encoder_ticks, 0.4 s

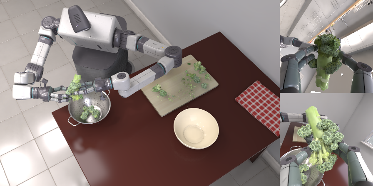R joints 101 1 -20 74 105 -85 26, 721 100 320, -26 96 -10, 86 28 44, 43, tips 0 -41 145, 12 16 147, -12 22 146. L joints -27 111 64 111 -1 26 -25, 695 132 326, 42 -90 -8, 73 29 62, 63, tips 0 40 145, 12 -40 146, -12 -39 147. Torso joints 27. Camera 1453 614 1587, -54 -11 -83, -23 97 2
3193,2058,1822,2892,3247,1084,2349,43,0,-41,145,12,16,147,-12,22,146,1738,3312,2781,3308,2036,2347,1767,63,0,40,145,12,-40,146,-12,-39,147,27

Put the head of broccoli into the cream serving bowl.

3193,2058,1822,2892,3247,1084,2350,28,0,-6,135,12,-12,131,-12,-3,136,1738,3312,2781,3308,2036,2347,1767,48,0,33,145,12,-32,146,-12,-32,147,27
